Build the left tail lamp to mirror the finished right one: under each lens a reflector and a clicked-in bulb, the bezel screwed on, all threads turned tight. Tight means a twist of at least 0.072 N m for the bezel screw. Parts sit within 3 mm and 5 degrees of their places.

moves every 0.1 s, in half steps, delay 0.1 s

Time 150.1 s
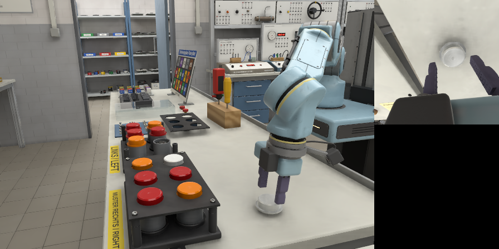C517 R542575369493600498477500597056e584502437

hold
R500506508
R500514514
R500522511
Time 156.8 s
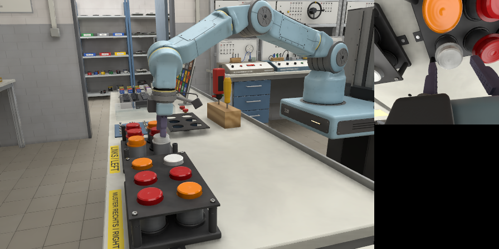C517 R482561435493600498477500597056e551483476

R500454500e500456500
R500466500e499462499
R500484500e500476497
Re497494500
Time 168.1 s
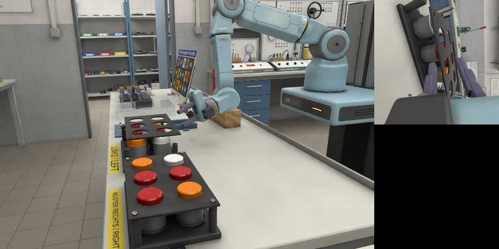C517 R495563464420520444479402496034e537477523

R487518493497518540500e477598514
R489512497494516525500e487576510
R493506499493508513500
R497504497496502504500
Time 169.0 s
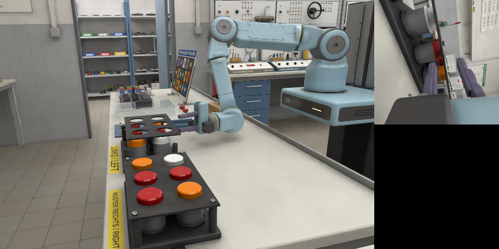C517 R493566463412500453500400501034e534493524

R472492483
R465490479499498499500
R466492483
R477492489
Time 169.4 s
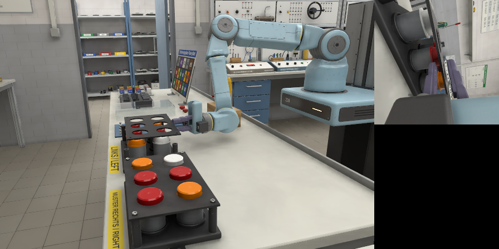C517 R487564460412500452499400501019e534492521

R490494493
hold
R499498501
R500498500
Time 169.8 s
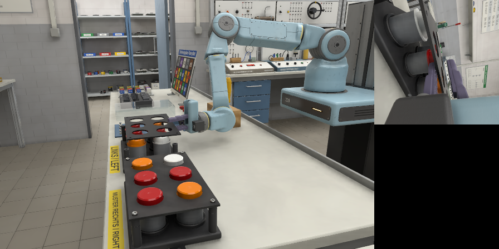C517 R485563459412500452499400501019e534490519

R500498500
hold
hold
R500500500500500500482
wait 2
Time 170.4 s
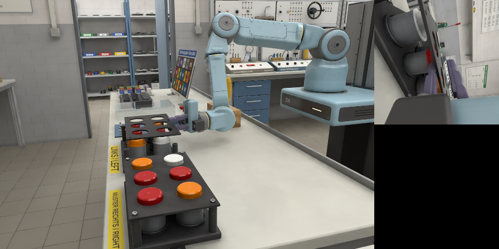C517 R485563459412500452499400501013e534490519

hold
hold
hold
hold
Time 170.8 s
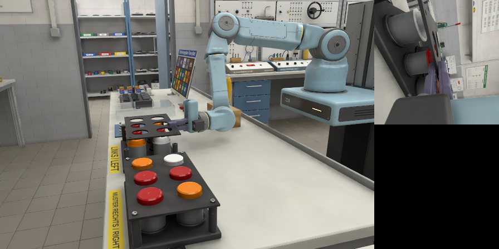C517 R485563459412500452499400501004e534490519

hold
R500496500
R499490496
R496476473
R493470453
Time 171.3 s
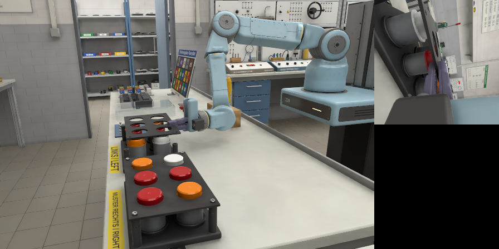C517 R484562458412501452499400501004e534489519

R493486453
R496510467
R499514484
hold
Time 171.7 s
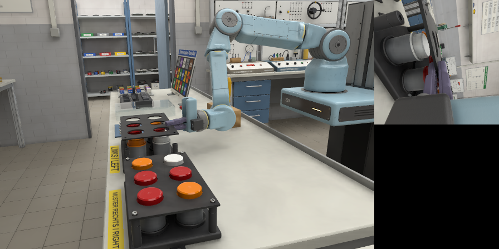C517 R483560449412501452499400501004e535489512

hold
R500500500
hold
R500506500
R500510500
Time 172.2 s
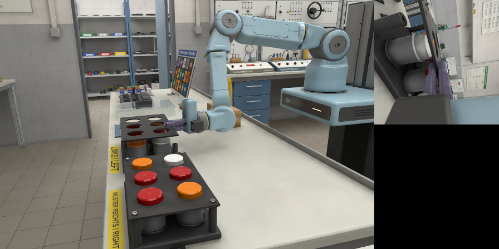C517 R483561449412500452499400501004e535489512

R500512500
R500512500
R500512500
R500512500
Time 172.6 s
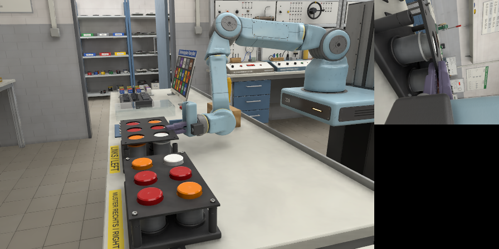C517 R483563449412500452499400501004e535491512

R500512500
R501512499
R501510499
R500508500
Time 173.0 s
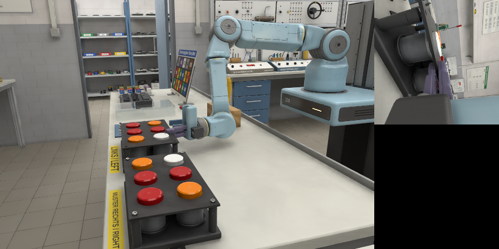C517 R483566449412500452499400501004e534494511

hold
hold
hold
R500502500500500500512
hold
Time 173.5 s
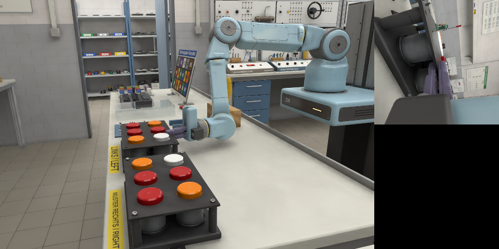C517 R483566449412500452499400501004e534495511

hold
hold
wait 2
R500502500
R504502501
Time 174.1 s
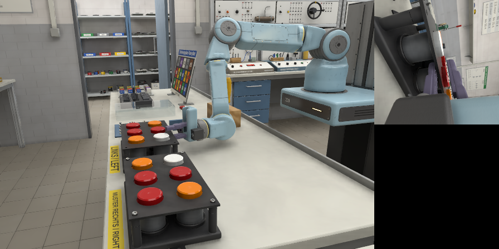C517 R483567449412500452499400501018e534495511

R530502516e497500523
R551500529497500497500e496500541
R539494526486498483500
R513488513472498466500
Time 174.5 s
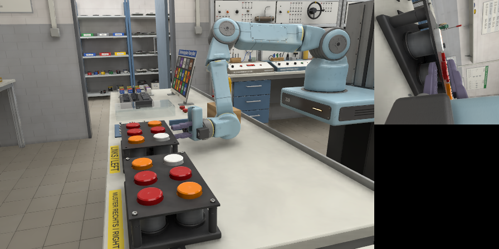C517 R490567453413501452497400503018e534494517

R497480514455498452500
R493478521444500440500
R484476530438504437500e510462581
R477476534438508437500e512472586
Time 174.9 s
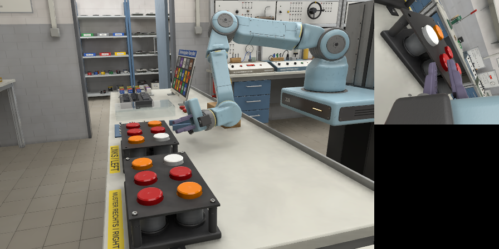C517 R490563456416514448466411531018e535487526

R470480541441512440500e514484585
R464480546442514442500e517490585
R459484552442518442500e519498588
R456486555445522445500e521508584
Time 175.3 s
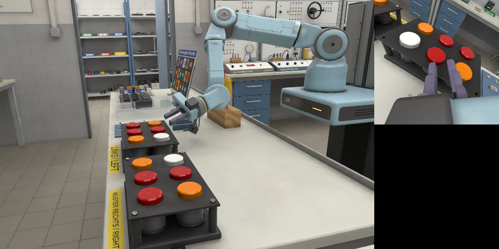C517 R484558464421528445439457566018e537483545

R454488556445526445500
R453490558444528446500
R449492559444530449500
R447494561444532449500
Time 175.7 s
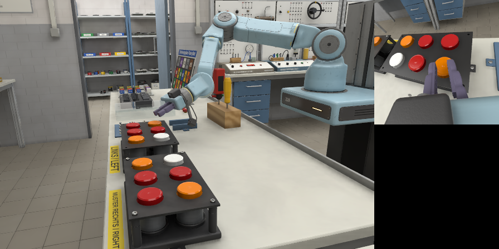C517 R472555478425538446450522584018e543488564

R447498561441534449500
R446500559439536450500
R446502559438538449500
R447502558435540449500
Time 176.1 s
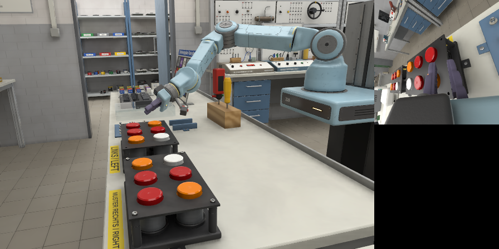C517 R460555491427543447490570570018e546496573

R447506558434540450500
R447508558432542452500
R450510555431542450500
R450512552430542449500
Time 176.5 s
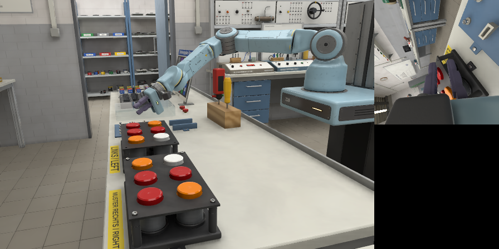C517 R450556502428544447532590531018e546501575

R452516551430542449500
R456520546431542447500
R463522542439540447500
R466522537449536449500
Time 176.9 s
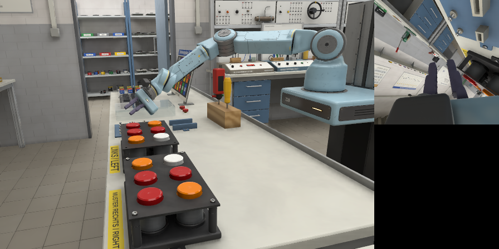C517 R440559513429544446566569470018e544501570

R470520532463534452500
R479520527478532455500
R483522523487532456500
R486524520493532456500
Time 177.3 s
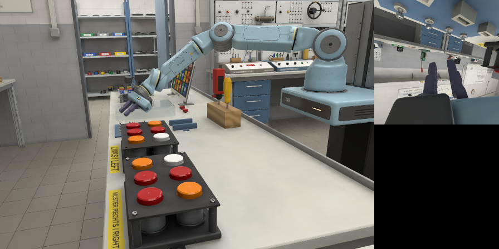C517 R434564520433555449572529437018e538495553

R487522515499536462500
R491524514502544467500
R494526514504548470500
R496526513506548472500
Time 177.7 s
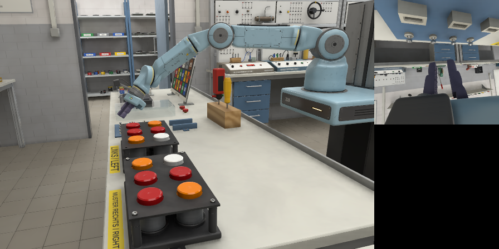C517 R431570524441574467554506416018e533497532

R496524510503548477500
R499524507500546486500
R500516506499532493500
R500506503499514499500
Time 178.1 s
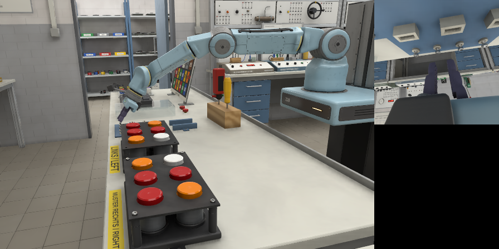C517 R430575526445583487524500403018e533502521

hold
hold
hold
hold
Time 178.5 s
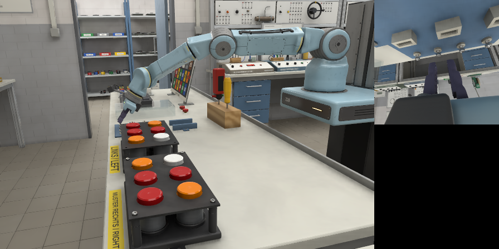C517 R430575526445583488521500402018e533502521

R501502501
hold
R500502503
hold
hold
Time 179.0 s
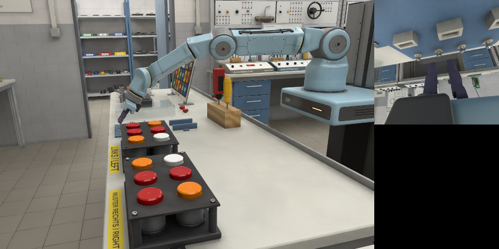C517 R430576526445583488521500402018e533502521

hold
R500510500
R499518499
R499518499
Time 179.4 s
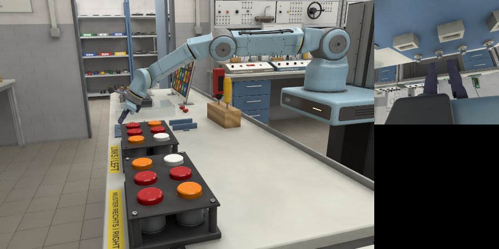C517 R430577526445583488521500402018e533503521

R499510499
R500504497
R501502496
hold
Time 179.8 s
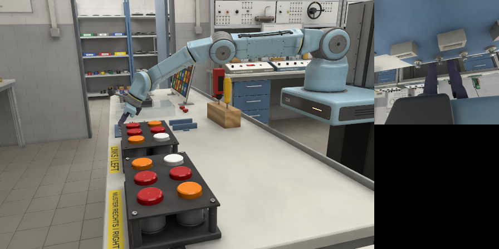C517 R430579526445583488521500402018e533506521

R501500499
hold
hold
hold
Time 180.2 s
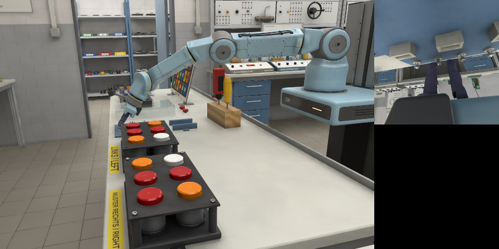C517 R430579525445583488521500402018e533505521

hold
hold
R499498499
hold
R500500500
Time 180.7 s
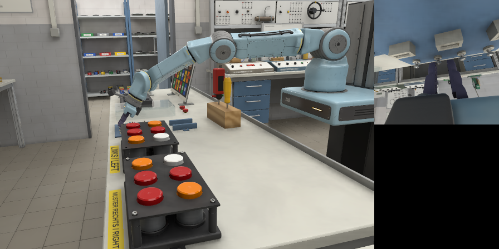C517 R430579525445583488521500402018e533505521

hold
hold
R500500500501500499488
hold
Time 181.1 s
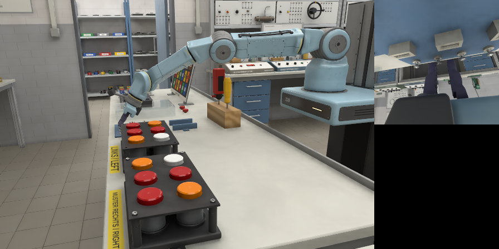C517 R430579525445583489521500402015e533506521

R500500500500500500500
hold
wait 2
R500500500500500500497
R500500500500500500497
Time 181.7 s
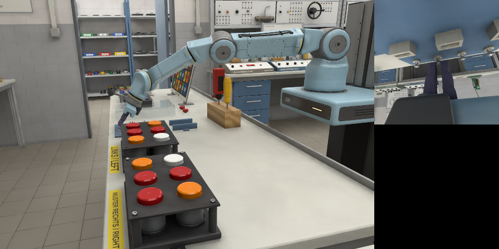C517 R430579525445583489521500402008e533506521

R500500500500500500497
R500500500500500500497
R500500500500500500497
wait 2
R500494500
R500482497
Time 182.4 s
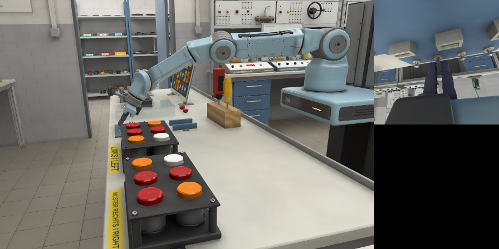C517 R430579525445583489521500402008e533505521

R503450486
R507420468
R517418435500496500500
R524438405500490497500
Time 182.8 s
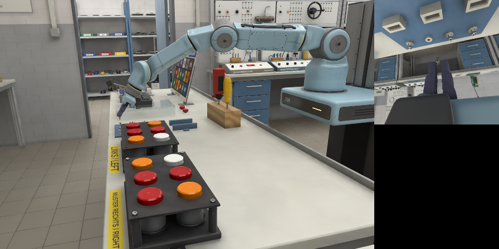C517 R432565518445583488522500402008e534491515

R527460386500482497500
R532476381501476499500
R533488377501478499500
R532494373500480497500
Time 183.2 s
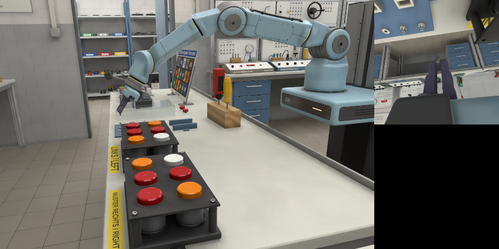C517 R438559496448583481535500406008e537482505

R532498376500482497500
R530496377500482500500
R532494376500482500500
R533496374500480500500
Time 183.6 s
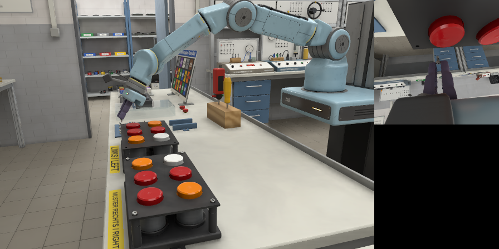C517 R446558465452584473549500413008e543479488

R533498374499478501500
R533498374499476501500
R530502377499478501500
R529508384499482501500
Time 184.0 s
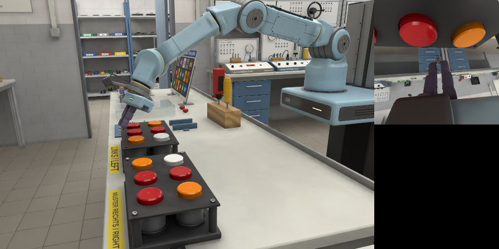C517 R453557438457583465563500422008e547483477

R524514411499490501500
R516516442
R506510472
hold
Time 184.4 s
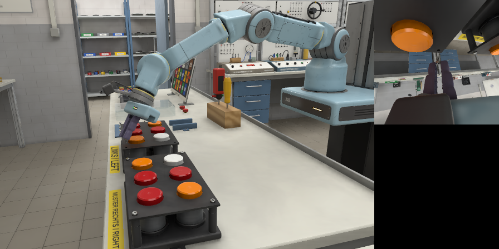C517 R457560425458583463566500425008e549488471

hold
hold
R499508501
R499512501
R499514501
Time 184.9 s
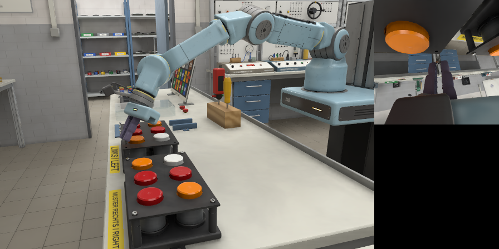C517 R457561424458583463566500425008e549490471

R500512500
R501514501
R503514500
hold
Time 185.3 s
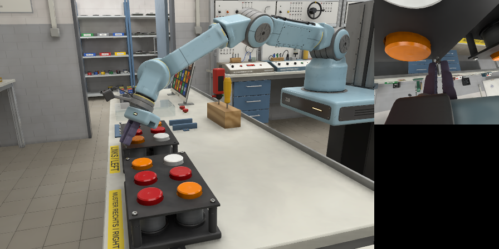C517 R457564424458583463566500425008e549491471

R500506500500500500497
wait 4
R500500500
hold
hold
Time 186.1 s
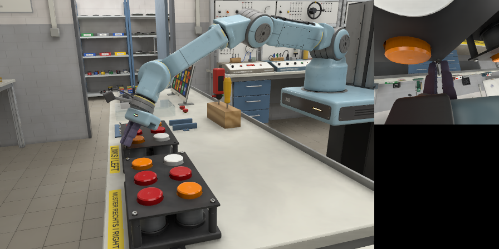C517 R457564424458583463566500425008e549491471

hold
R500500500500500500510
hold
hold
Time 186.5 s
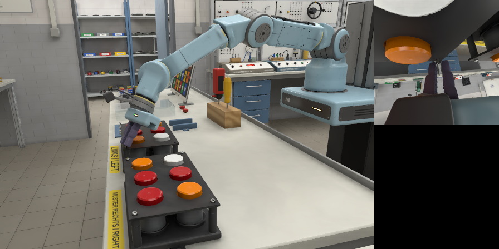C517 R457564424458583463566500425014e549491471

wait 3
R499502501
hold
R499496501
R497484506
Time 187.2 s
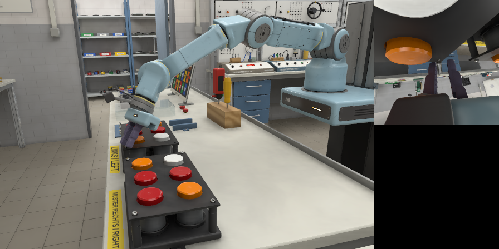C517 R457564425458583463566500425018e549492471

R491468531
R486458565501502499500
R475468600501512499500
R470488623500520500500
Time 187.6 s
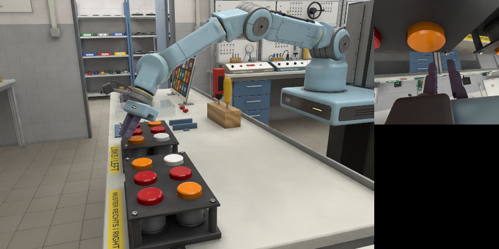C517 R454557434457583464565500424018e547483477

R467506634500524500500
R467512637501524501500
R468516633501522501500
R468518633500520500500
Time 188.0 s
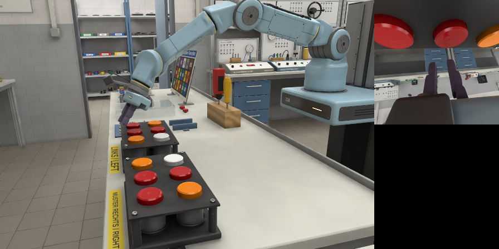C517 R447559462451583472551501414018e543479489

R468518636499520501500
R468518633500520503500
R468516630500520503500
R470518631499520504500
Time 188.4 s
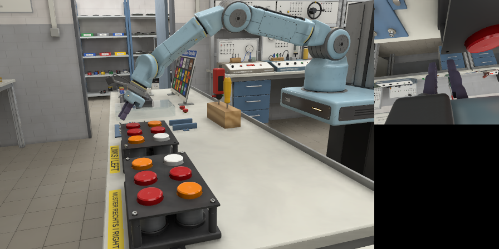C517 R440562491447582479537501407018e538481504

R468520633497524506500
R468522633497526506500
R468532627499522504500
R471542619499514504500
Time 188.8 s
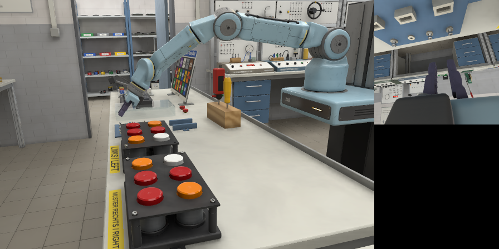C517 R434566516442580487522500403018e535487514

R480548585
R488544548
R496528518
hold
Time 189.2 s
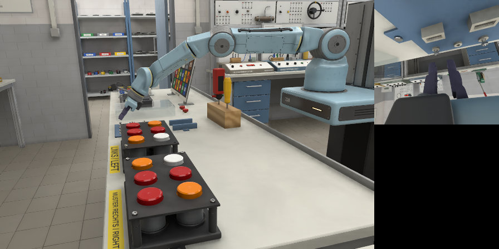C517 R429576536440579490516500401018e533503527

hold
hold
R496506499
R492510497
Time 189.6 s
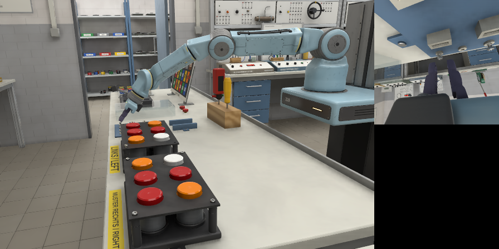C517 R429577536439579490516500401018e533503527

R493512496
R497508497
R500504497
R500502497
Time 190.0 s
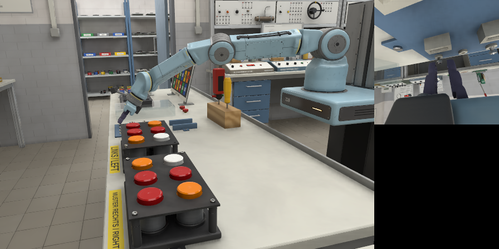C517 R428579536439579490516500401018e533508527

hold
hold
hold
R500500500500500500488
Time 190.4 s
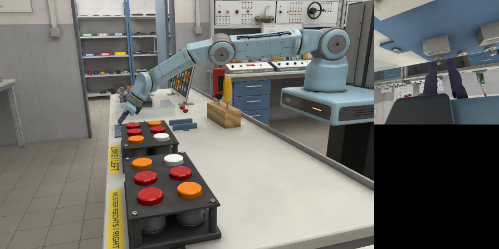C517 R428579535439579490516500401018e533508527

hold
hold
hold
hold
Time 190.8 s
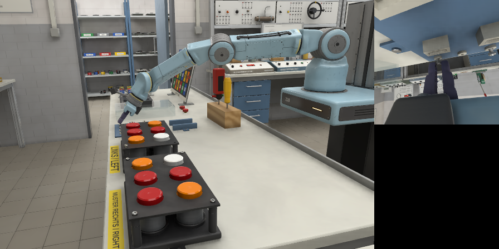C517 R428579535439579490516500401009e533508527

hold
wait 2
R500492500
R500482497
R504458482
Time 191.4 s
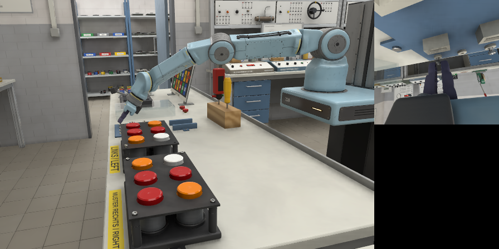C517 R428577535439579490516500401008e533506526

R513442462
R520438429500492500500
R527456405501484499500
R530470394500482497500
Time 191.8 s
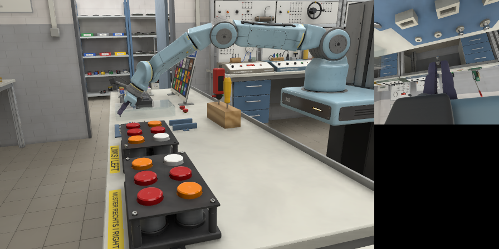C517 R432566521440579487522500402008e534489518

R532476390499482499500
R530478391500484500500
R530480391500484500500
R530484394500482500500
